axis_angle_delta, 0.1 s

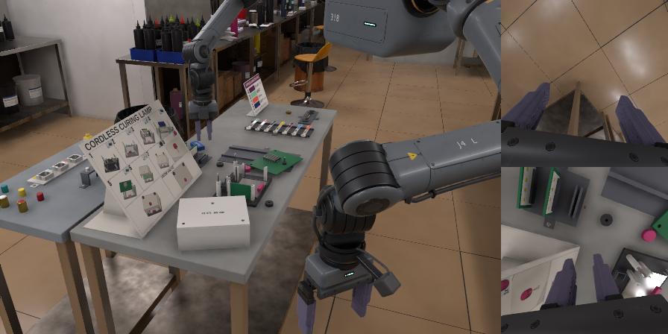R 314 -475 139, 0 0 -100, -97 26 0, 27. L 400 430 167, 0 0 -100, 100 0 0, 94. Base. Camera 739 842 693, -37 -82 -44, -91 42 0

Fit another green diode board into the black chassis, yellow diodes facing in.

right position: 0.9 -5.6 -0.1; rotation: 0.00 0.00 -1.00 11.5
left position: 0.0 0.0 0.0
